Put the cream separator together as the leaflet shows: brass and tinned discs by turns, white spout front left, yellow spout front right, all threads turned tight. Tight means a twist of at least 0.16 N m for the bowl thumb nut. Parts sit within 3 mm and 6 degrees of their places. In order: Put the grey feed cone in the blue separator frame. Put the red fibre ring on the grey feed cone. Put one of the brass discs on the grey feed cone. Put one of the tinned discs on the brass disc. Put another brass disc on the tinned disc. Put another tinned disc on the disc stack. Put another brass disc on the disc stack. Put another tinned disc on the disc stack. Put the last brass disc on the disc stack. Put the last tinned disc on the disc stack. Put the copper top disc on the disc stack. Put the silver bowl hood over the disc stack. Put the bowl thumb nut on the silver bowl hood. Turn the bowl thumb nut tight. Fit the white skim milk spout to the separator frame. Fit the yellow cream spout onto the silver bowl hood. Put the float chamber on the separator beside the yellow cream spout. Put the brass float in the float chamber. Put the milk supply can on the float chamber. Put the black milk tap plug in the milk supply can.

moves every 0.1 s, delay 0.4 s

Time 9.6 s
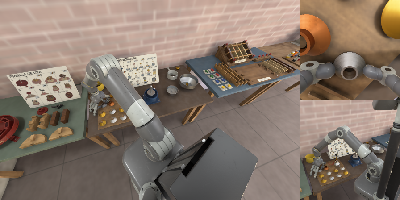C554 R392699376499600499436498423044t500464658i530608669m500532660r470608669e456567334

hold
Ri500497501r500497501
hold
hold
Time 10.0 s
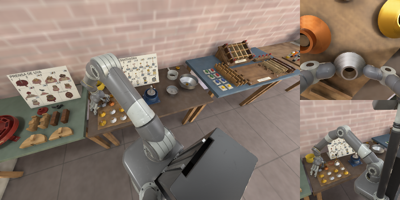C554 R392697376499600498436498423044t500464658i530598675m500532660r470598675e457566334

R500497500
R500493500
R503487500500501500500
R507480501
R513473503500504500500
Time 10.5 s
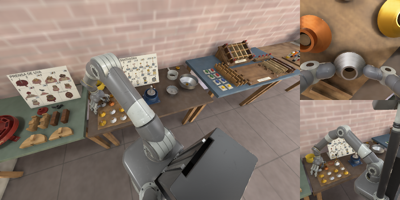C554 R392696376499600498436498423044t500464658i530595676m500532660r470595676e457566334

R522468504500507500500
R532468506500511500500
R539469508500516500500
R543471509500518499500
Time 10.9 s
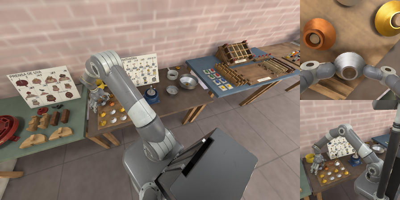C554 R396686376498600499432498426044t500464658i530595676m500532660r470595676e461560331

R545473509500518499500
R547476509499518499500
R548478509499519499500
R548480510500519499500
